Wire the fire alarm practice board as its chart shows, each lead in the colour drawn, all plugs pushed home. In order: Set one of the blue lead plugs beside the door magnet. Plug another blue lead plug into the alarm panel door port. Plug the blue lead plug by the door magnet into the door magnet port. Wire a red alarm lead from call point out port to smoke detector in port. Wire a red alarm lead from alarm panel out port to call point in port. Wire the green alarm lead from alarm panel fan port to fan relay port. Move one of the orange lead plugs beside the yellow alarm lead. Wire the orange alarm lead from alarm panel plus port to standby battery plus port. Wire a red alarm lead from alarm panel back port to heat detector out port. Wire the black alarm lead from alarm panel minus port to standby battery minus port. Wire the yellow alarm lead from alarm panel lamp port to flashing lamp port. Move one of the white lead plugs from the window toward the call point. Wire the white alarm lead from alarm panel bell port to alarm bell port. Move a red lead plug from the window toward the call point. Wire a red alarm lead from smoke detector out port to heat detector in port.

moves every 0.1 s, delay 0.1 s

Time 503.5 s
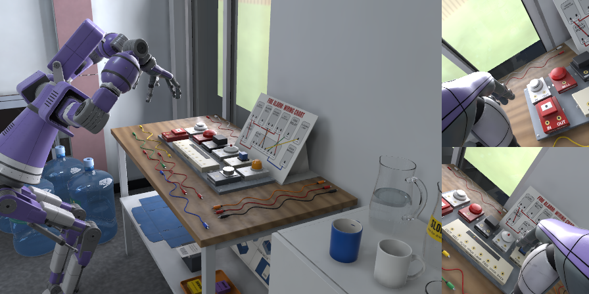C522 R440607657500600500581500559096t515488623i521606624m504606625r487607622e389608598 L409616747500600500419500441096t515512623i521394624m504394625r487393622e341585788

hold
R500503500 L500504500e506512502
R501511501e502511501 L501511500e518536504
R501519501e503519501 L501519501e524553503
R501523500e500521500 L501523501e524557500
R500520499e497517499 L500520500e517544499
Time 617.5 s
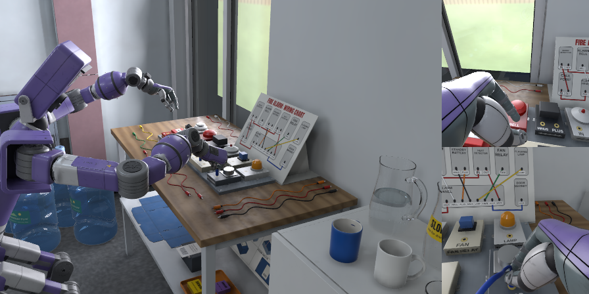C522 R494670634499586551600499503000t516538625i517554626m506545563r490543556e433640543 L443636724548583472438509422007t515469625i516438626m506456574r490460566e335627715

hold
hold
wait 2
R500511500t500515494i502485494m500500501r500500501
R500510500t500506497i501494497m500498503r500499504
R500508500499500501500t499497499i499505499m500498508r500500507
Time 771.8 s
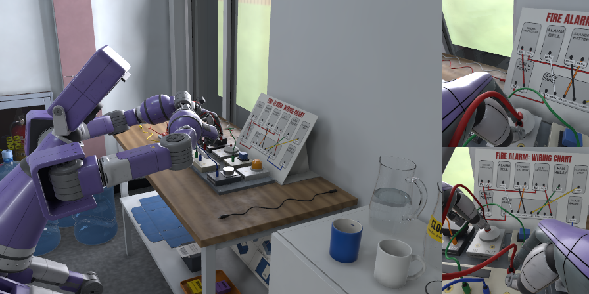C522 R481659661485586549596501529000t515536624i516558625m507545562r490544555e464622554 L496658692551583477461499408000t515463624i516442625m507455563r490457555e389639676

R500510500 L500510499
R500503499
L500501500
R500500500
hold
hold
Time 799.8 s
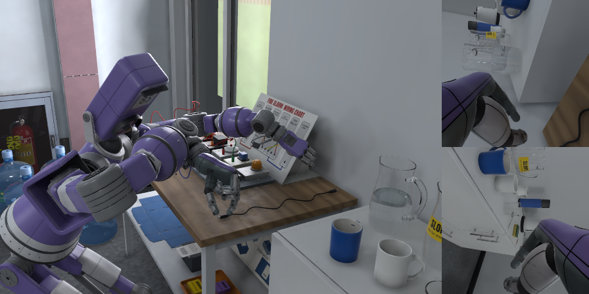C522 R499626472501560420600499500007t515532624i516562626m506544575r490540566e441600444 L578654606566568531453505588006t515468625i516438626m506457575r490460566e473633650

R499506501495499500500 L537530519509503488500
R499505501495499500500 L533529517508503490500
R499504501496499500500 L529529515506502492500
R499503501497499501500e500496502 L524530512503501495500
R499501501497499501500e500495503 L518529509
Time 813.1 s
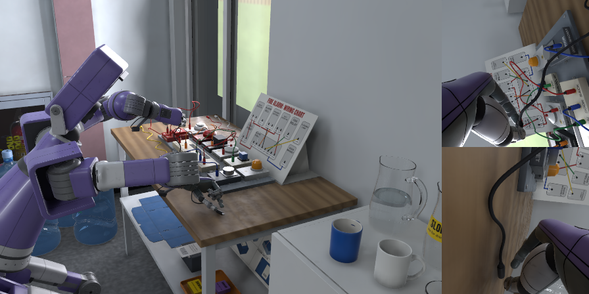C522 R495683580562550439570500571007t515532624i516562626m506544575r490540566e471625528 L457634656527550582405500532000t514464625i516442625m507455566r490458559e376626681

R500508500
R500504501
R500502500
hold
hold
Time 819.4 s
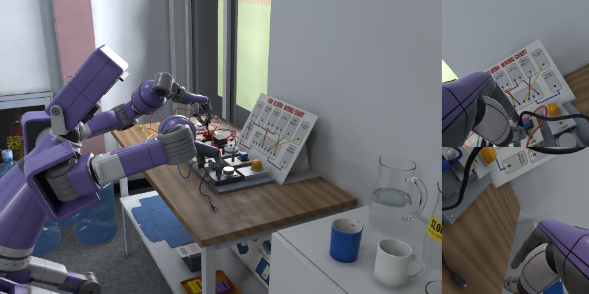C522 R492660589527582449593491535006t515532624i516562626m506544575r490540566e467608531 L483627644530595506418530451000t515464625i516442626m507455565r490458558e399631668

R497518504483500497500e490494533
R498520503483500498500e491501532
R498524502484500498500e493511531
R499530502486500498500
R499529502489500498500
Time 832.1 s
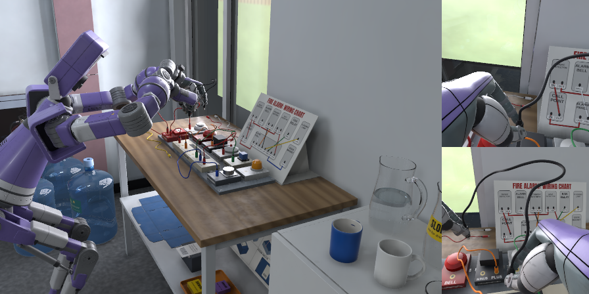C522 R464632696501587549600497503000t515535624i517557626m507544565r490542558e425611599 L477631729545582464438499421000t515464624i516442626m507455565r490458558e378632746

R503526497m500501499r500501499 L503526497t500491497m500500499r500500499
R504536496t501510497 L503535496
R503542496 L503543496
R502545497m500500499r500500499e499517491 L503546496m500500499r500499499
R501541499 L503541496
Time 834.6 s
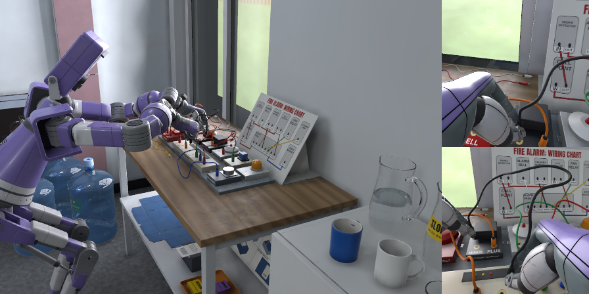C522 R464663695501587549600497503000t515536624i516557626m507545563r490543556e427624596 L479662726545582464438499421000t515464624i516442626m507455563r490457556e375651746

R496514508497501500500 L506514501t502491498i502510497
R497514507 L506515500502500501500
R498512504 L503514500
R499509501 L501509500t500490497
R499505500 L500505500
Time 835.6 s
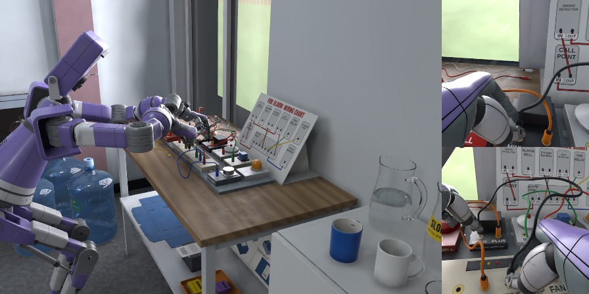C522 R462670698501589546600497503000t515536624i516557626m507545563r490543556e428627600 L482670727543585468438501421000t514463625i516442626m507455563r490457556e376653743

hold
hold
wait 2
R500501500 L500501500499500501500
hold
R500502500 L501501501499500501500
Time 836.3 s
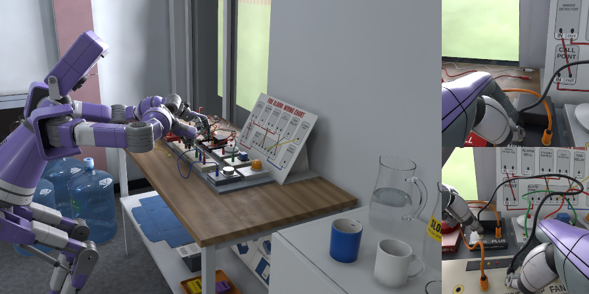C522 R462670698501589546600497503000t515536624i516557626m507545563r490543556e428627600 L481671727542585467438501421000t514463625i516442626m507455563r490457556e376653743

R500502501 L500502501
R500503501 L500503500
R500504500e500497501 L500504500
R500504500e500498500 L500505500
R500504500 L500506501t501489496i501511496
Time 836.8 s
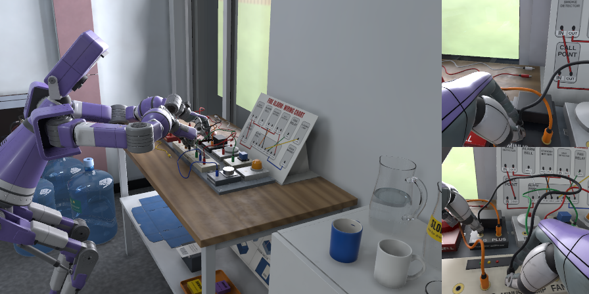C522 R462672698501589546600497503000t515536624i516557626m507545563r490543556e428627600 L482672727541585467438499422000t515463625i516442626m507455563r490457556e376653743

R500505500t501511497i502487496 L500506501500500501500t502487495i502513495
R501504500499500500500t501513496i502486495 Lt501485495i502515495
Rt501515495i502484494 Lt501483494i502517494
R500504500t501518494i502482493 Lt501481493i503519492
Rt501520493i503481492 Lt502480492i504521491
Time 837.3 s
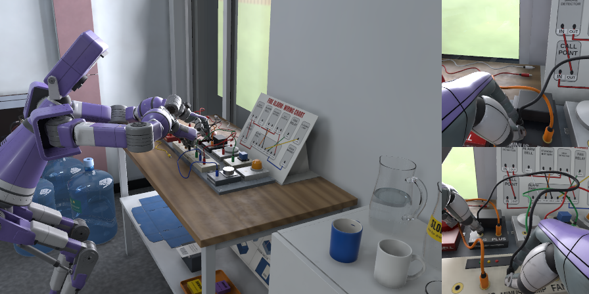C522 R462672698502589546600497503000t516536625i516557626m507545563r490543556e428627600 L481672727541585467438499422000t516463624i516442626m507455563r490457556e376653743

Rt501521492i504479491
hold
hold
hold
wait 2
R500506499501500501500t502523491i505477490 L500506500499500500500t502478491i504522490
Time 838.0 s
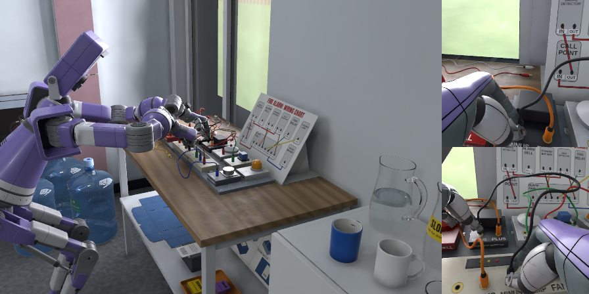C522 R462672698502589546600497503000t515536624i516556626m507545563r490543556e428627600 L481672727541585467438499422000t516463624i516443625m507455563r490457556e376653743

R500508499502500501500t502524490i505475489 L500508500499500499500t502476490i504523489
R500510499i505475488 L500509500i504524489
R500511500t502525490 L501510500
R500512500 L501512500
R500513500500500501500 L501513500
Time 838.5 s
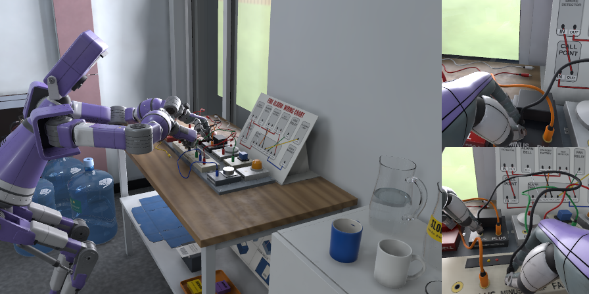C522 R462673698502587549600497503000t516537624i516556626m507545563r490543556e428629599 L481673727543584466438500422000t516463624i518443625m507455563r490457556e375655743

hold
L501511500
R500504500 L501505500
R500501500 L501500500
R500500501 L501499500
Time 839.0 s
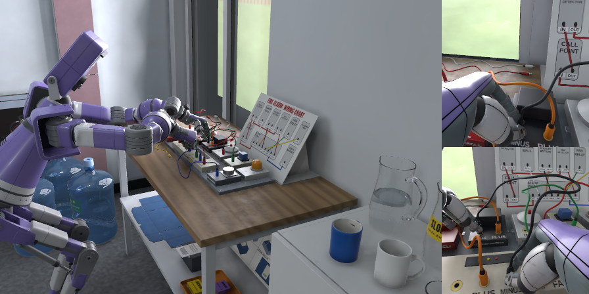C522 R462674698501587549600497503000t516537624i516556626m507545563r490543556e428629599 L481674727542584466438499422000t516463624i518443625m507455563r490457556e375655743

hold
R500501500 Lt502479492i502521491m500500499r500500499
Rt500518493i503481492m500500499 Lt501486495i500514495
Rt500515495i503484494 Lt501489496i502511496
Rt500518493i504481492
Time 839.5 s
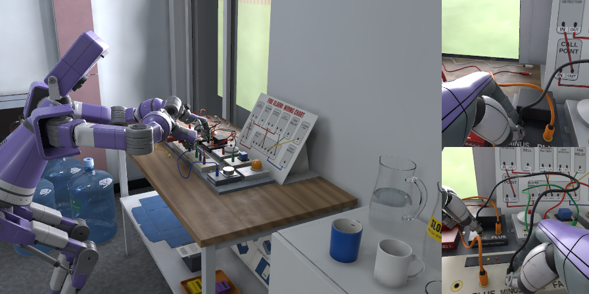C522 R462674698501587549600497503000t515536624i516556626m507545563r490543556e428629599 L481674727542584466438499422000t515463624i516443626m507455562r490457556e375655743

Rt500520492i504479491
Rt500523491i502477490
Rt501524490i500475488
Rt503524490
hold
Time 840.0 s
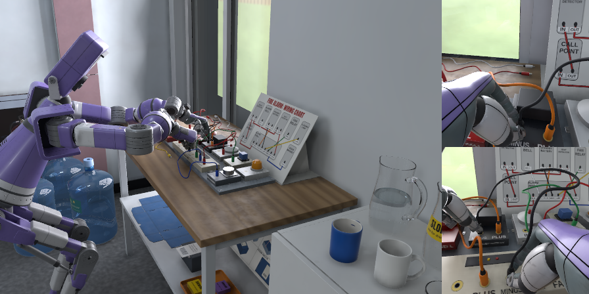C522 R462674698501587549600497503000t514537624i516557626m507545562r490543556e428629599 L481674727542584466438499422000t515463624i517442626m507455562r490457555e375655743

Rt502516494i502483493 Lt501489497i501511496m500500501r500500501
R500499500t500504499i500496499 L500499500t501494498i500507498m500501504r500502503
R501496499t499499500i499501500 L499496501t500501499i499500499r500503506
R501489496t499499500i499501500 L496490504t500505500i499496500m499500507r500501505
R500480491t500498500i500501500 L490482506i500496500m499500505r500502507e496493512
R499473489i500503500 L482478504r500501505
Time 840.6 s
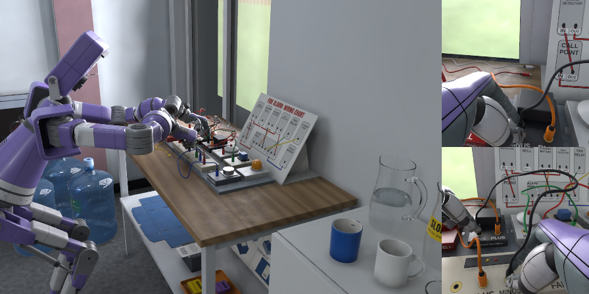C522 R463672697501587548600498502002t513535624i517558626m507545562r490543556e428628598 L481672728542584466438499422002t515465624i516441625m507456567r490459561e375654744

R500469489t501496500i499505499m500500502r500498504e495483489 L474478501i500499500m500500502
R500465492i499503499m500499507r500499505 L465480495m500500502
R499463495t501498500m500499505r500499505 L460479491m500500502
R500462495i499500500m499499507r500499505 L463473491m500500502
R500461495m499500505r500499505 L471463494m500500502
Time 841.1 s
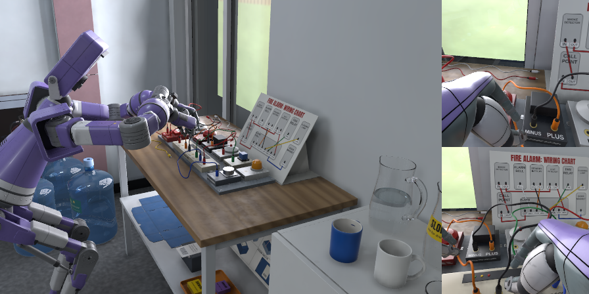C522 R462655693501587549600497502007t514531624i516562625m507544567r490542561e425621594 L466660727543584466438500421006t515468624i516438626m506456572r490460566e369654753

R500461495m500500505 L480452497e504474506
R500464495 L487449499e508467503
R500470496m500500502 L491455500
R500478497 L494468500
R500488498e498492500 L497483501
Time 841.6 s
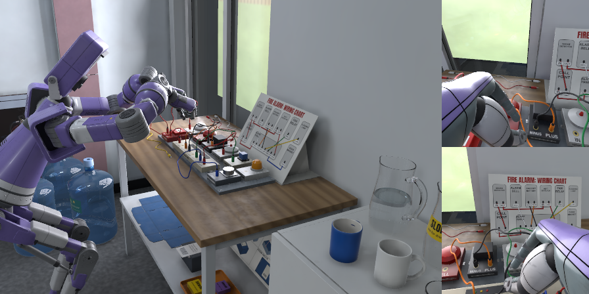C522 R462636690501587549600498502007t515531624i515562626m506543574r490541566e424614593 L455638725542584466438499421006t515468624i516438626m506456574r490460566e370643756

hold
hold
L501500500
hold
hold
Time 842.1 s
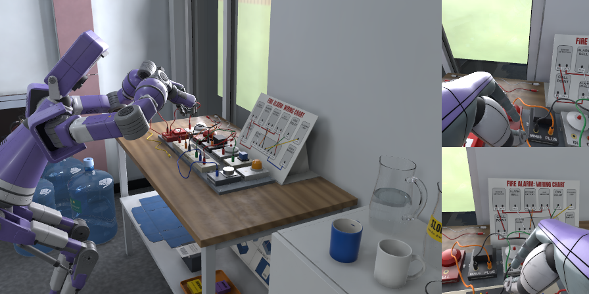C522 R462633689501587548600498503007t515531624i515562626m506543574r490541566e423612593 L454633725542584466438499422006t515468624i516438626m506456574r490460566e370640756

R500501500
hold
hold
hold
hold
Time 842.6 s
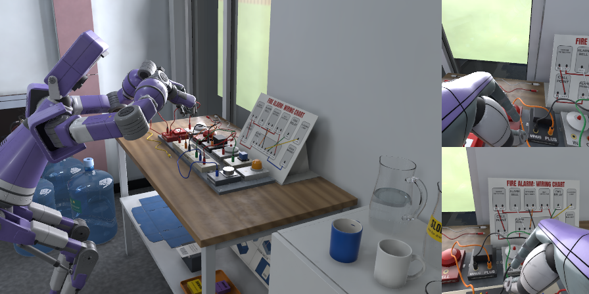C522 R462633689501587548600497503007t515531624i515562626m506543574r490541566e423612593 L455633725542584466438499422006t515468624i516438626m506456574r490460566e370640756

hold
hold
R498503502497499499500 L495500507502501502500
R495506505493498498500 L488500516505502505500
R491509509489497497500 L478500527510502508500
R488512511485496496500 L471500536513503510500
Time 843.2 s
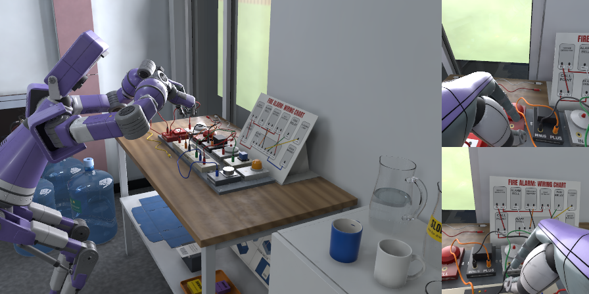C522 R461634690502590544600496504007t515531624i515562626m506543574r490541566e424612595 L452633729539587468437500422006t515468624i516438626m506456574r490460566e369640758

R487515512482495495500 L467501542515504512500e475483527
R487516512482495494500 L466501542515504513500e468474531
R486516513482495494500 L465501543515504513500e464468530
R486515512482496495500 L466501542514504513500e464475525
R486516512482496495500 L466501543515504513500e468482519
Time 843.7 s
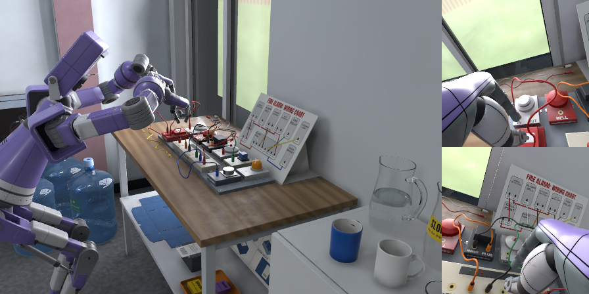C522 R455642695508598516598490515007t515531624i515562626m506543574r490541566e426607608 L434634750518598491431506428006t515468624i516438626m506456574r490460566e355629772

R486516512482495495500 L466502542515504513500e467485517
R486516512482495495500 L466503542515504512500e467487515
R486517512482495495500 L466504541515504512500e469494513
R487516512482495495500 L469508538515504513500e474500510
R488517511481495495500 L472515534515504513500e477503508
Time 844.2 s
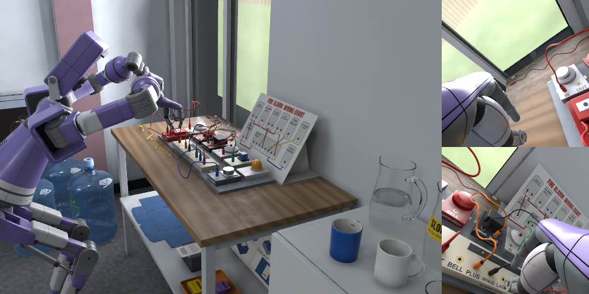C522 R448651700517597484595487527007t515531624i515562626m506543574r490541566e426603626 L415636774496598518424509435006t515468624i516438626m506456574r490460566e337622781

R490515509482495495500 L478522528515504512500e479506507
R491514507483495495500 L481528523515504512500
R492515507482495495500e491499532 L482531521515504513500
R492514508482495494500 L483531521515504512500
R491514507482495494500 L483532521515504512500
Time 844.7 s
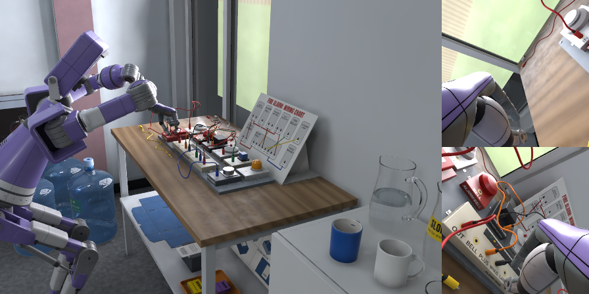C522 R443659704529584455591490540007t515531624i515562626m506543574r490541566e423603644 L402647790477586546418507444006t515468624i516438626m506456574r490460566e326626784

R492516507482495495500 L482533521515504512500
R493517507483496495500 L483533520515504512500
R492518506483496495500 L484535519515504512500
R494525505485496496500 L487538515513504511500
R496531503487496496500e497528519 L491539509511503509500e498512500
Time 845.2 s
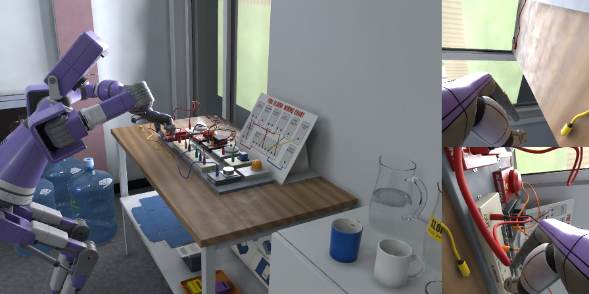C522 R439667707541562433587496550007t515531624i515562626m506543574r490541566e417607660 L392664802464563569413503452006t515468624i516438626m506456574r490460566e319633786

R498530502491497497500e501533511 L496533504507502506500
R499523500495498499500e503527505 L500523501504501503500
R500511500e502514501 L500512500502501501500
Re501506500
hold
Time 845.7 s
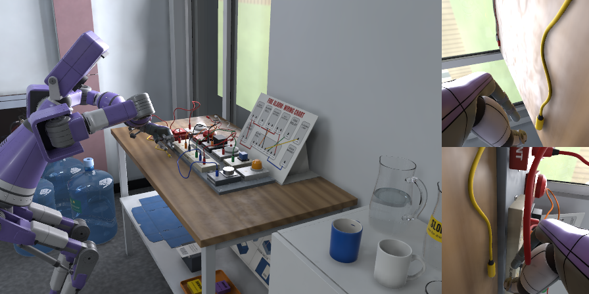C522 R438679707546550427584500554007t515531624i515562626m506543574r490541566e417620666 L390678805461550577411500455006t515468624i516438626m506456574r490460566e319637785

hold
R500503500 L500503500
R500507499e502511500 L500507500
R500512500e504518497 L500512500
R500515500e503523499 L500515500
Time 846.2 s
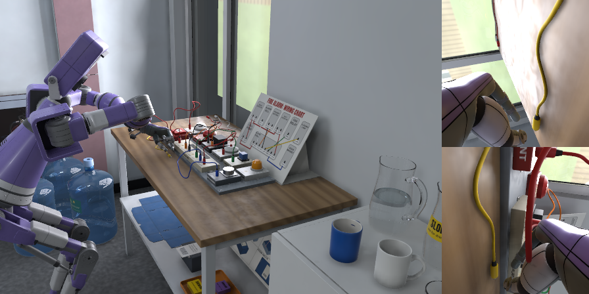C522 R438680707546550427584500554007t515531624i515562626m506543574r490541566e417622666 L390680805461550577411500455006t515468624i516438626m506456574r490460566e319638785

R499514499e502519499 L500514500500501500500
R499512499e501512499 L499512500
R499508499e500507500 L499508500
R499505500 L500504500
hold
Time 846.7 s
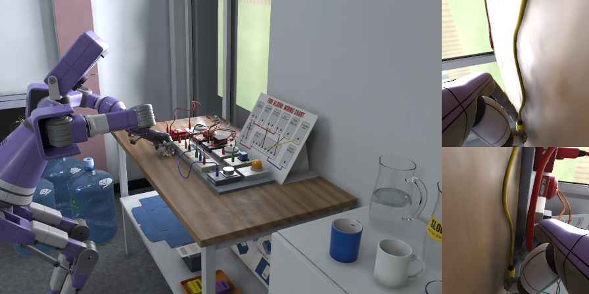C522 R438687707546550427584500554007t515531624i515562626m506543574r490541566e418630665 L389687805462550578410500456006t515468624i516438626m506456574r490460566e320640785

L500501500
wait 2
R500501500t501505500i501495500 L500501500499500500500t500495500i500505500
hold
Rt501505500i501494500 Li501506500
Rt500505500i501493500 Lt500495500i501508499
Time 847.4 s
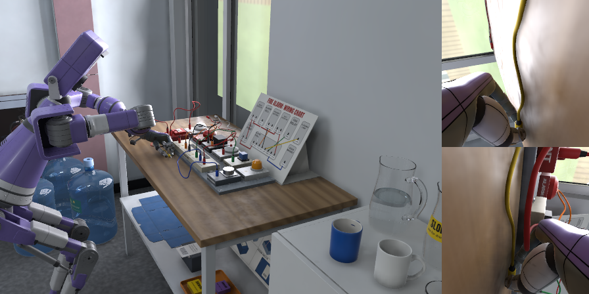C522 R438687707546550427584500554002t515535625i515560626m506543574r490541566e418630665 L390687805462550578410500456002t515465624i515439626m506456574r490460566e320640785

Rt500501500i500496499 Lt501498499i501505498
Rt501508498i502490497m500500499r500500499 Lt501494498i501509497m500500499r500500499
Rt501513496i502485495m500500497r500500497 Lt501490496i502513495m500500497r500500497
Rt502515495i503483494 Lt501489496
Rm500500497r500500497 Li502513496m500500497r500500497
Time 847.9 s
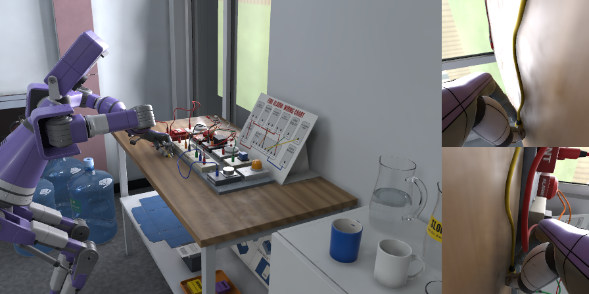C522 R438687707547550427584500554000t515536625i516558626m506543573r490541565e418630665 L390687805462550578410500456000t515464624i516441626m506456573r490460564e320640785

Rm500500497r500500497 Lm500500497r500500497
Rm500500497 Lm500500497
Rm500500497r500500497 Lm500500497r500500497
hold
R497501499t502516495i503482494m500500497r500501497 L497501499t502487496i503515494m500500497r500499497
R492499496i503481493m500500497e498491503 L493499496m500500497
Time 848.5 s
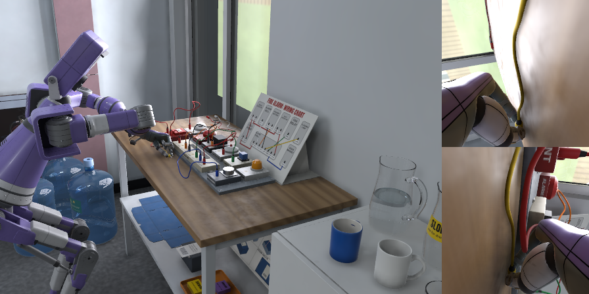C522 R438687707547550427584500554000t515537625i516558626m506544568r490541559e418630665 L390687805462550578410500456000t515463624i516442626m506456567r490460559e320640785

R486496493500500500500t502517494m500500497r500501498e497483504 L486496493m500500497
R480493490m500501497r500501499e495477505 L480494490m500500497r500499499
R476491488t502515495i503484494e493475506 L476491488t502490497i501510497m500499498
R474491487t501513496i502485495r500501499e491474507 L474490487t501491497i500508497r500498499
R472491486t502515495i503484494e489474509 L472491486t501490497i501510497
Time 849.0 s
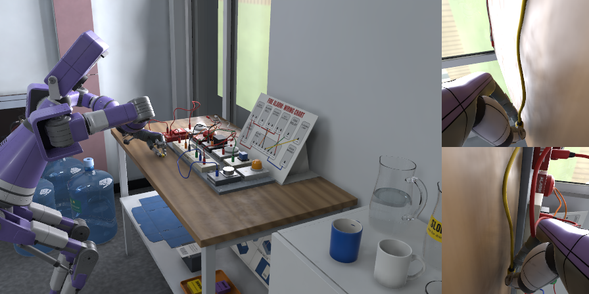C522 R430684703547550427584499554000t515536625i516557626m506545563r490542556e416621667 L382684801462551578410500456000t515464624i517443626m506455563r490458556e313639786

R470490485t502517494i503482493e487475508 L470491486t502488496i502512496
R471488485501501500500e486475508 L471488486499500500500t501487496i502513496
R473484486502502500500e488477505 L473484487497500499500t501485495i502515495
R481478490506504500500e492476498 L480478491494501499500t502486495
R491471496510506500500e497472489 L490472496490502498500
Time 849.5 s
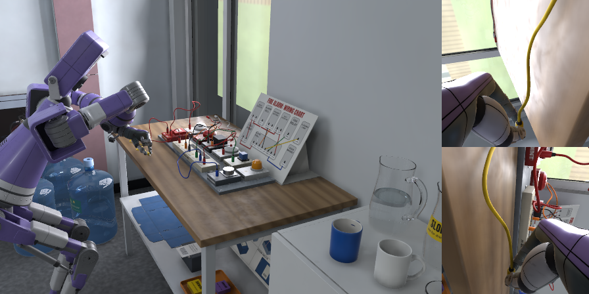C522 R415678695547551428584498553000t515536625i516557626m506545563r490543556e410608671 L367678793463552577410500457000t515463624i516442626m506455563r490457556e301636786

R498466498513507500500e501472482 L497466499488503498500
R501464499514507500500t501513496i502486496e503474478 L500464501486503498500
R503466497515507500500t501509497i502490497e504476475 L502466500485504497500
R506468496516508500500m500500501r500500501 L505468498484504496500
R509470495517508500500 L507470496483504496500
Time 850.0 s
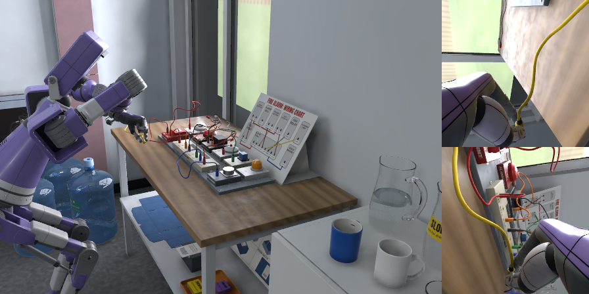C522 R413662694539568437590487542000t515536625i516557627m506545563r490543556e410594661 L365662792470570565407495463000t515463624i516442626m506455563r490457556e289629784

R510471495518508500500m500500502r500499502 L508471494483504497500
R510471494518509500500 L509471494483505497500
R510472493518509500500 L509471494483505496500
R510473493517509500500 L508472495483505496500
R510472494517508500500e501489470 L509472495482505496500
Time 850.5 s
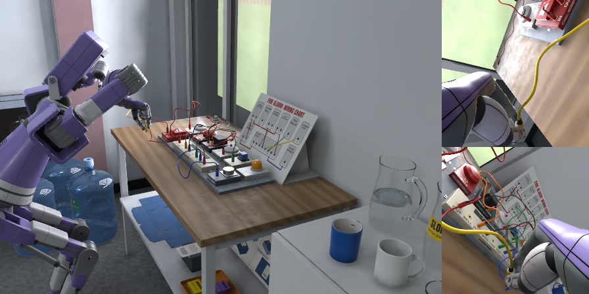C522 R417647691530585458595477521001t515535625i516557627m506545565r490542558e414587645 L369647788480588542404491473000t515463624i516442626m506455563r490457556e288626783

R510472494517508499500e500489471 L509473495482504496500
R509473493518508499500e500493472 L508474495483504497500
R508477494516507500500e500495475 L508476495485504497500
R507482495512506500500e500497482 L506482497489503498500t501488496i502514495
R504488497507504500500 L503489499493502498500t501489497i502512496
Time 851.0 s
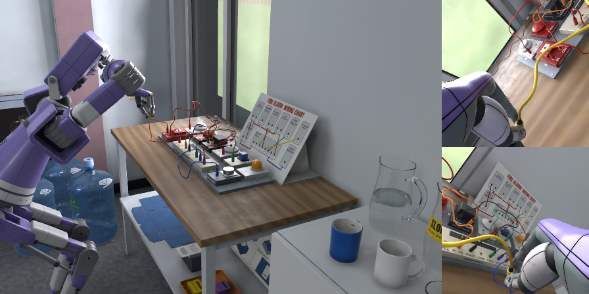C522 R422633689526595483596473499001t515535625i516557627m506545565r490542558e415583630 L374633784488598514402491484000t515463624i516442626m506455563r490457556e294622784

L501497500t500494498i501508497
Li501507497m500500501r500500501
Lm500501502r500501501
L500500500i501507498r500501502
hold
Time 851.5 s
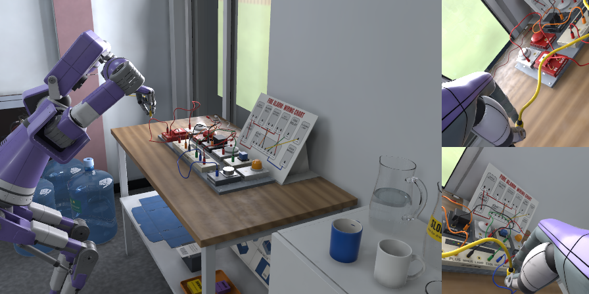C522 R423630688526596488596473494001t515535625i516557627m506545565r490542558e415582627 L375630784490599508401491487001t515464624i516442626m506455564r490457556e295621784

hold
Rt502511497
hold
hold
hold
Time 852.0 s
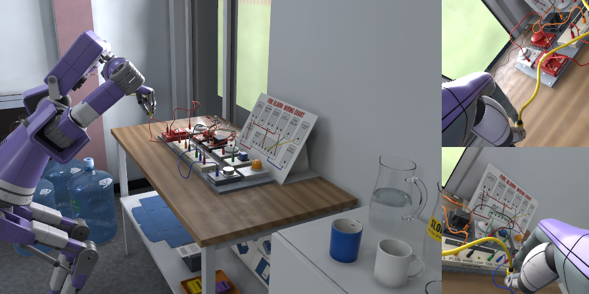C522 R423630688526596488596473494001t515535625i516557627m506545565r490542558e415582627 L375630784490599508401491487000t515464624i516442626m506456564r490458558e295621784

hold
hold
R504499498503501500500 L503499497498501500500
R508498496505503500500t502512497i501489496 L508498494495501499500t501492498i502509497
R517497490509504500500m500500499r500501499 L518497487491502498500r500500499
R526497486512505500500t503512496 L526497480488503498500m500499499
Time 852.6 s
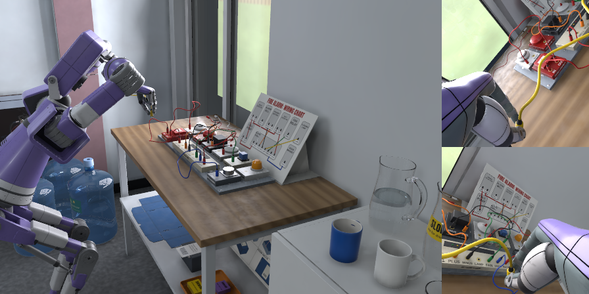C522 R424630688526596491596474491001t515535625i516557626m506545565r490542558e415583625 L376630782491599505401491488000t515464624i516442626m506456564r490458558e296621785

R535497481514506500500 L535497473487504497500i501509497r500499499
R541497479514507500500m500500499 L541497468487504497500e531494501
R543498478513506500500 L543498466487503497500e534492499
R544498477513506499500t501512497m500500499r500500499 L544497465487503497500t501491497m500500499r500500499
R543498478512506499500t501514496i502486496e504525467 L543498465489503497500t501489497i501510497
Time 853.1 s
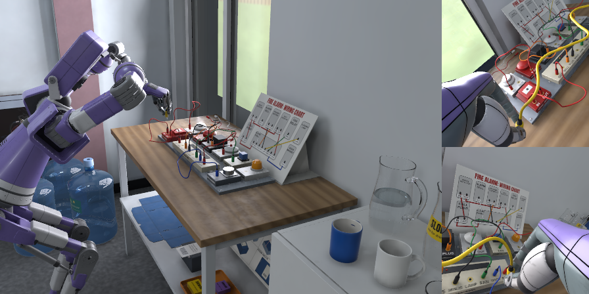C522 R443628679525596511594478475001t516536625i516557626m506545564r490543557e419592606 L395628767495598482400494496001t515464624i516442626m507455564r490457557e311619785

R543497479511505499500t502516495i503485495e505527473 L544498465490503497500t502487496i502512496
R543500479509504500500t501514496i502486495e504528477 L544500465492502498500t502486495i502514495
R544501478507503500500t502516495i503484494e500521480 L544501465494501498500t502485495i503517494
R544500478505503499500t502518494i503483493 L544501464495501498500t502483494i503518493
R543499479505503499500t502520493i503481493 L544500464495501498500t502482493i503519492
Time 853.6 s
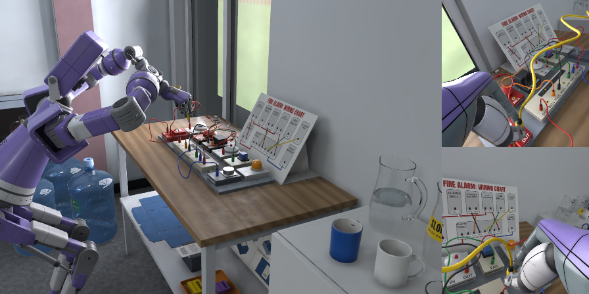C522 R467628668527593526592484463000t515536625i516557626m506545563r490543556e421605592 L419627747497594466400497501000t515463624i516442626m507455563r490457556e332616782

R543500480505502499500t503522492i503480492 L544500464495501499500
R544500479505502499500i504479491 L544500464496501499500
R544500479505502499500 L544500464496501498500
R543500479505502499500t507520492i498478490e500504498 L543500464496500498500
R544500480505502499500i504479491e501502501 L544500464496500498500
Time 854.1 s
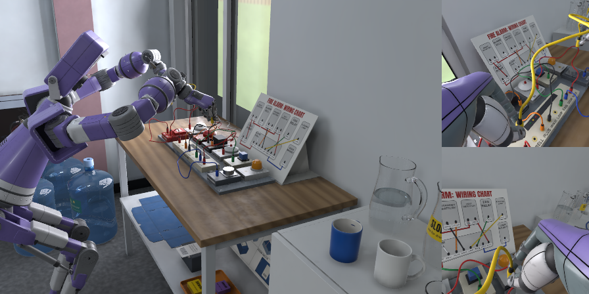C522 R490627657528590533590487458000t512537625i516557626m506545563r490543556e420611587 L443627728497591458400499504000t515463624i516443626m507455563r490457556e355616770

R543499480504502499500 L544500464496501498500
R543500480504502499500 L544501465496501498500
R542502481505502499500 L543503466496501498500
R534511485504502499500i500478490 L535511472497500498500
R525522489503502499500t507521492 L526522479498500499500
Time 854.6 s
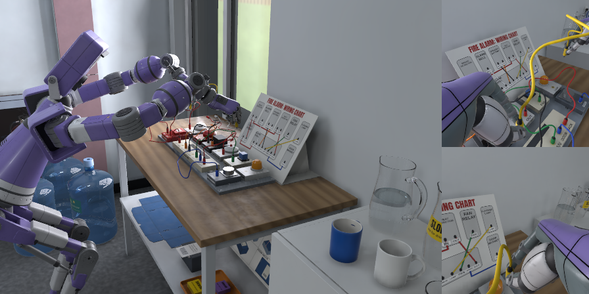C522 R513628646530587539588490454000t514537625i520556626m506545563r490543556e423613591 L466628708498587451400501506000t515463624i516443626m507455563r490457556e375614748

R513535496 L514536490e507517493
R504545500t506519493i503483493e500515493 L505545497t502485494i503515494e498524510
R500549501t503517494i503485494e499516491 L500550501t502483493i503517493e495529516
R500547501t501512497i502490497m500500499e499516493 L499547498t501489496i502512496e495528512
R500543500 L496543493t501492498i501508498e494525511
